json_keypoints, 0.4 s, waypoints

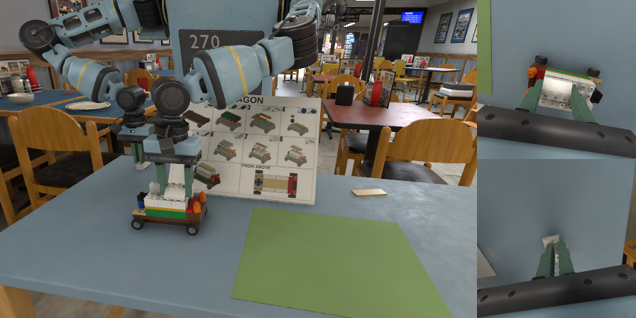R 181 -269 32, -1 1 -100, -5 -100 -1, 9. L 494 -44 98, -1 0 -100, -4 -100 0, 47. Base. Camera 1044 137 401, -92 -7 -37, -9 100 2
{"right": {"points": [182.5, -269.8, 152.2, 181.9, -254.5, 32.3, 180.4, -283.0, 32.1]}, "left": {"points": [494.9, -44.1, 217.7, 492.8, -77.7, 97.8, 495.7, -11.0, 97.6]}, "base": [0.0, 0.0, 0.000]}

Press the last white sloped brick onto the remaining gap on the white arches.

{"right": {"points": [182.9, -269.7, 151.8, 182.4, -258.8, 31.8, 181.2, -278.8, 31.7]}, "left": {"points": [494.9, -43.5, 199.7, 493.0, -72.1, 79.9, 495.5, -16.6, 79.5]}}
